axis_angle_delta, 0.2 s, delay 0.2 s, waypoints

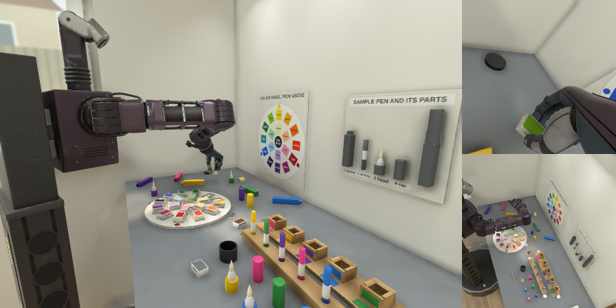R 551 -52 63, 0 0 -100, 100 1 0, 19, tips 13 23 104, 20 55 105, 6 55 105, -8 34 52, -17 33 47. Base. Camera -195 -814 349, 74 65 -19, 66 -75 -1

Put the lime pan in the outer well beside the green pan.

position: -3.2 -2.6 1.1; rotation: 0.01 -0.01 1.00 19.4; gripper: 0.5; thumb: 0.1 1.5 -0.4; index: -0.1 -0.6 -0.1; middle: 0.0 -0.9 -0.3; ring: 0.0 0.0 -0.3; little: 0.0 0.1 -0.3
base: 0.0 0.0 0.0
